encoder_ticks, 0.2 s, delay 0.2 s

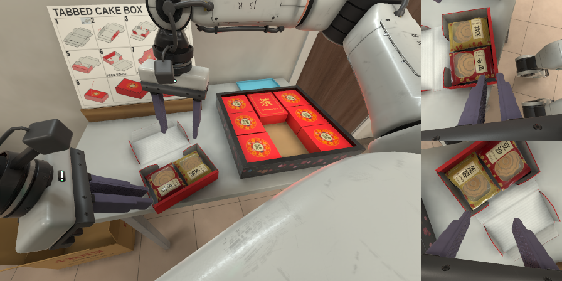R joints 113 38 -98 105 -72 86 -74, 438 -129 112, 5 8 -100, 64 76 9, 73. L joints 115 42 -105 131 -73 50 -3, 320 11 87, 2 -50 -87, -100 -3 0, 18. Torso joints 238. Base. Head -32 48. Camera 137 -41 406, 57 -35 -74, -53 -85 0
3330,2481,927,3248,1229,3022,1207,73,3355,2522,853,3541,1214,2615,2012,18,238,0,0,2048,1687,2595

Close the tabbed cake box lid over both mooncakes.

3266,2438,933,2982,1352,3054,1273,97,3349,2337,859,3473,1158,2561,2148,18,238,0,0,2048,1689,2595
